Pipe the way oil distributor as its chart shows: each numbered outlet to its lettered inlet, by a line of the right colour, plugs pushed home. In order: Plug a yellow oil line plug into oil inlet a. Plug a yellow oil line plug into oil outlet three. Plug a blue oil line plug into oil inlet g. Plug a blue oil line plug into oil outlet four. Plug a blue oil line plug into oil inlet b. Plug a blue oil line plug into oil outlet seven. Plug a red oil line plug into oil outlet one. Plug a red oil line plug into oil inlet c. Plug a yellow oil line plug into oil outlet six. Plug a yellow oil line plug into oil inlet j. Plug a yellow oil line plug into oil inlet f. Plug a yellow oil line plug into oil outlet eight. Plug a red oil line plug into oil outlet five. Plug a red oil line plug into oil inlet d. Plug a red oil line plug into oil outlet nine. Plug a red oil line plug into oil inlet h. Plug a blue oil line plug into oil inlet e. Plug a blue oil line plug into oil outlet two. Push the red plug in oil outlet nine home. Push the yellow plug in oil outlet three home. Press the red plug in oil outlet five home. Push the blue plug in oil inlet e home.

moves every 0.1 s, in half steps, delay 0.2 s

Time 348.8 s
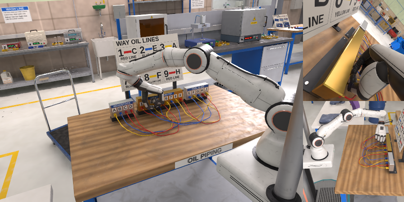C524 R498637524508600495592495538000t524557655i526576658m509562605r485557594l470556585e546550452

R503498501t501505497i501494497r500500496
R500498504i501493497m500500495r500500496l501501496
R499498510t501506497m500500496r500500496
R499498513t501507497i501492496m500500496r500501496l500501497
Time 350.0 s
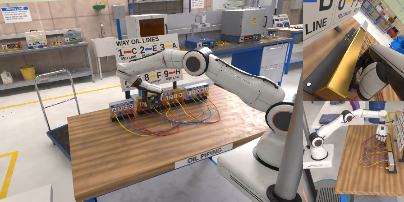C524 R497637526508600495592495538000t523557655i526576658m509563591r486559581l469559573e545553453

hold
Ri502489494m500501499r500502499
R501498509
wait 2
R502498503t501505498i501494497
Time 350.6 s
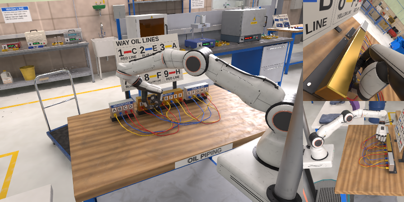C524 R497637526507600495592495538000t523557655i526576658m509564589r486561580l469559572e545553453

R504498500t500501500i500499500
Rt500499500i500501500
R503498498t500498500i500502500
Rt500497500i500503500
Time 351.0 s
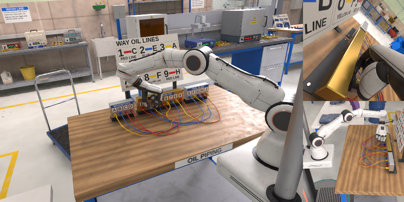C524 R497637526507600495592495538000t523556655i526577658m509564589r486561580l469559572e546552452

R504498495t500496500i500503500
R509494487t500494500i499508499m500498506r500497504l501498504
R514486481t501495500i499506499m500497510r500498504
R528468485t501497499i499503499m500497511r500497509l501497508
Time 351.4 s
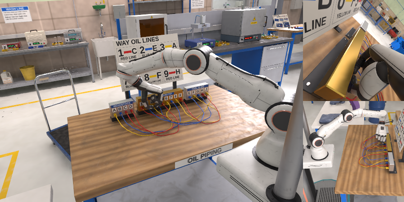C524 R498637524508600495592495538000t523552655i526582658m509564590r486561580l469559573e546550452

R547456492t501500499m499500509r500499506l500499505
R565466509i500499500m499501506
R570490525m500500503r500500503l501500502
R551502529m500500503r500500503l501500502
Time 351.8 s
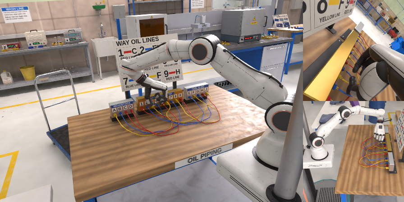C524 R507630523507600495592495539003t524549654i525585657m509561603r486558589l469556580e553539449

R526502522r500500503l501500502
R511500510i500499499r500500503l500500503
Rr500499502
hold
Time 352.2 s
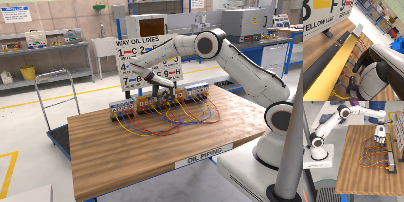C524 R514631528507600495592495539002t524550654i525585657m509561605r486558592l470556583e556537451

Rl501499501
hold
R501504502
R499512503
R497520507
R496522509
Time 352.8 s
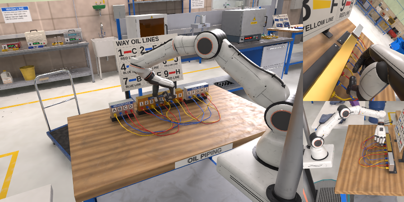C524 R514632528508600495592495538002t524550654i525585657m509561605r486557594l470555585e556538451

R498520508
R500512504
R501506502
hold
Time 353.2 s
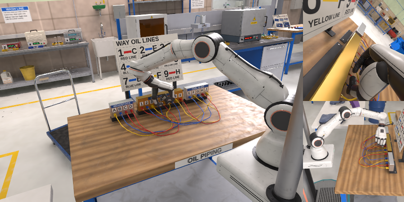C524 R513636530508600495592495538002t524550654i525585657m509561605r486557594l470555585e554541453

hold
R502498499
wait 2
Rt500502500i500497500
Rt500504500i501495500
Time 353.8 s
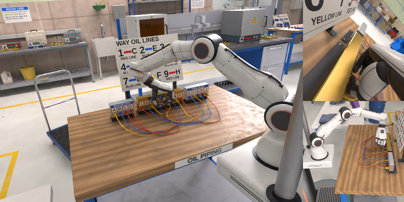C524 R512637531508600495592495538002t524550654i525585657m509561605r486557594l470555585e554541453

Rt500504500
Rt500504500i501495500
Rt500503500i500495500
Rt500503500i500495500
Rt500503500i500496500
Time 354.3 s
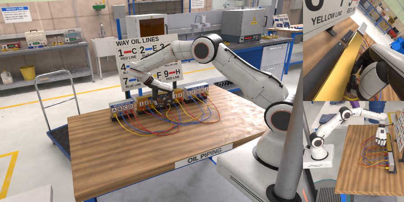C524 R512637531508600495592495538000t524555654i526579657m509561605r486557594l470555585e554541453

Rt500504500i500500499
Rt500500499i500498499m500501500l500500499
Rt501502498i501495497m500501497r500501497l500501497
R503498501m500499495r500500496l501500496
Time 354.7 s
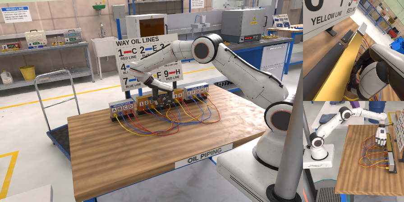C524 R512637531508600495592495538000t524557655i526577657m509561605r486557594l470555585e554541453

R500498504m500500495r500500496l501501496
R498498508t500503499m500500495r500500496l501501496
R497498511t501504498i501495497m500500495r500500496l501501496
R497498511500500500500t501505498i501494497m500500496r500501496
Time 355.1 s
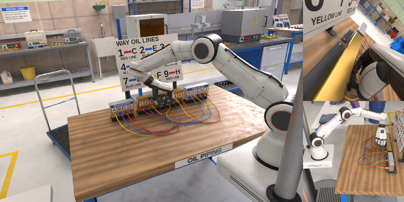C524 R512637531508600495592495538000t524556654i526576657m509562600r486557589l470556580e554542454

R499498510t501506497i501493496m500500496r500501496l500501497
R501498509t502507497m500500496r499501496l500501497
R501496509i502492496m500500496l500501497
R498496508t502508496i502491495m500501497r499501497l500501498
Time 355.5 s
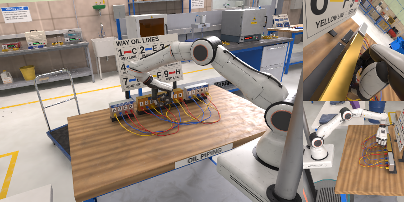C524 R512637532508600495592495538000t524556654i526577657m509562595r486558584l470557576e553544455

R497496507m500502498r500502498l500501498
R497498507i502490495m500502498
R497500507r500502499
R500500507
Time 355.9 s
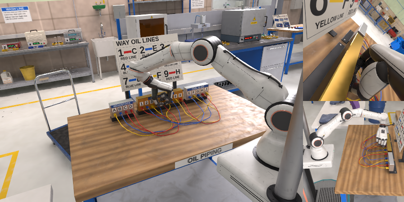C524 R512637532508600495593495538000t524556654i526577657m509564590r486559581l469559573e553544455

hold
hold
R498498508
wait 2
R500498504t502504498i501495497
R502498499t500501500i500499500
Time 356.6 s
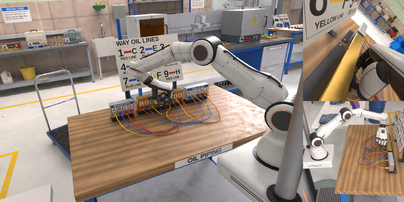C524 R512637532508600495593495537000t524556654i527577658m509564590r486560580l469559573e553544455

Rt500499500i500501500
R502500499t500498500i500502500
R503500498t500497500i500503500
R504498495t500496500i500503500
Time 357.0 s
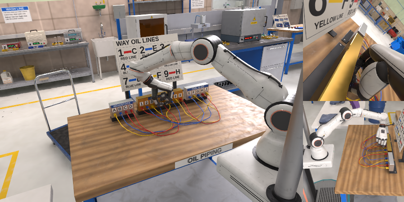C524 R512637532508600495592495538000t524556655i526578658m509564590r486560580l469559573e553543454

R506496491t500495500i499507500m500499506r500499502l500499502
R510492486i499505499m500499508r500497509l501497508
R523476483i499502499m499500508l500499506
R539460487m499500508r500499504l500499503
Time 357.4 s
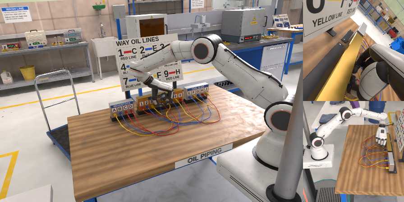C524 R513636530508600495592495538002t524550655i526584657m509563595r486559584l469557576e554541453

R570464506t501500500m500500503r500500503l500500502
R594482528m500500503r500500503
R606492540m500500503l501500502
R604494541r500500503l501500502
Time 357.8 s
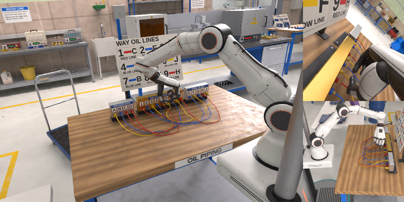C524 R527630532507600495592495538003t524550655i525584657m509563601r486557590l469556581e563530451

R601496540m500500503r500500503l501500502
R597500541m500499502l500500502
R585500537l500499502
R566500529m500500501
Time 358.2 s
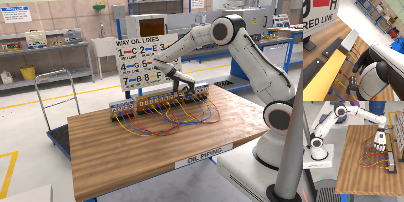C524 R549630541507600494592496538002t525550655i525584657m509562604r486557594l470556583e574525453

R541500524
R522502517
R510500508
hold
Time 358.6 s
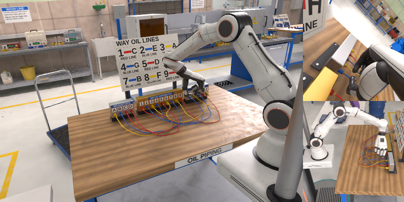C524 R558631546507600494592495538002t525550655i525584657m509562605r486557594l469555584e578524455

hold
hold
hold
R498506501
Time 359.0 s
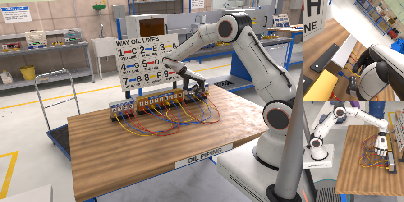C524 R559631547508600495592495538002t525550655i525584657m509562605r486557594l469555584e578524455

R497512502
R496520505
R495524508
R497520507
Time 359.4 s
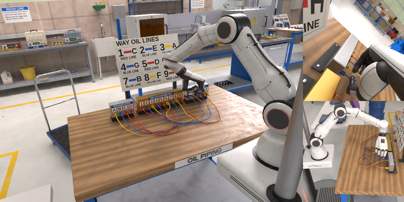C524 R558633548508600495592495538002t525550655i525584657m509562605r486557594l469555584e576526456

R499512506
R499506503
R501504502
hold
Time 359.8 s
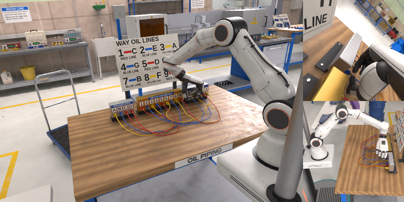C524 R557637549508600495592495538002t525550655i525584657m509562605r486557594l469555584e575528458

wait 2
Rt500505500i501495500
hold
Ri501495500
Rt500503500i500495500
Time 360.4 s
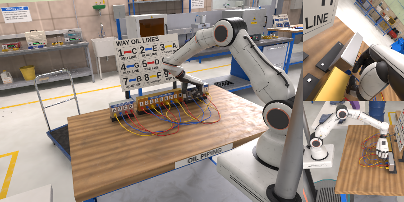C524 R557637549508600495592495538000t525552655i526582657m509562605r486557594l469555584e575528459

Rt500503500i500495500
Rt500503500i500495500
Rt499500500i500499500
Rt500501498i500497498m500500499r500500499
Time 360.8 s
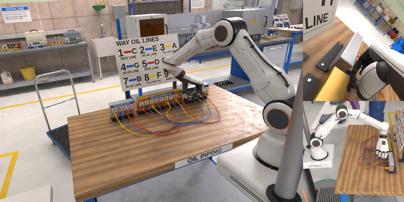C524 R557637549508600495592495538000t525556655i526577657m509562605r486557594l469555584e575528459

Rt501503498i501496497m500500496r500500496l501501497
Rt501503498m500499495l501501496
R499498503t501504498i501496498m500500495r500500496
R497498507t501505498i501495498m500500495r500500496l500501497
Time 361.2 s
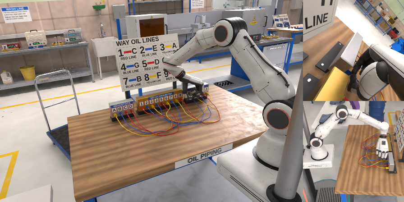C524 R557637549508600495592495538000t524556654i527576657m509562602r486557591l470556582e575528458

R496498509m500500496r500500496l500501497
R496498512t501506497i501494497m500500496r500501496l500501497
R496498512t501507496i501493496m500501496r500501497l500501497
R497498511i501492496r499501497l500501497
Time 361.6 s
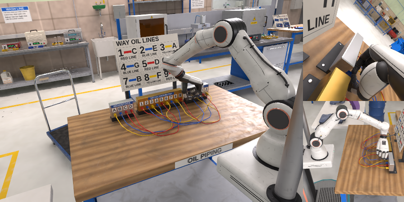C524 R557637550508600495592495538000t524556655i526576657m509562596r486557586l470557578e575529459

Rt502508496m500501497r499501497l500501497
R498496508t503509495i502491495m500501497r500501497
R495496508
R494498506m500501498r500502498l501501498
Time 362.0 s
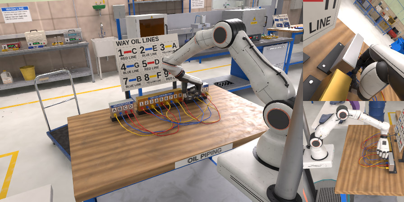C524 R557637551508600495593495537000t523556655i526576657m509563592r486559582l469559574e575530460

R494500506
R495502508
Rm500500499r499501499
R498500508
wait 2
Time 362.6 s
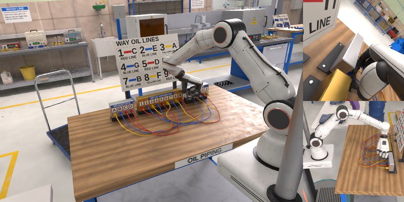C524 R557637551508600495593495537000t523556655i526576657m509564589r485561580l469560572e575530460

R498500504t501505498i501495498l500499500
R500500500t500499500i500499500l500500501
R501500497i500501500l501500500
Rt500498500i500502500l501500500
R501500497t500497500i500503500
R503498493t500497500i500503500
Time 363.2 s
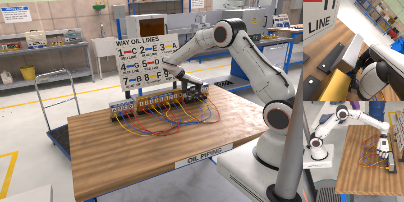C524 R557637551508600495592495538000t523555655i526577657m509564589r485561580l469560573e575529459

R508492483t500495500i499507500m500498506r501497504l501498503
R513482473t501497500i499506499m500499508r501496505l501497505
R518460460t501498500i499503500m499500508r500498509l501497508
R521442454m499500509r500499507
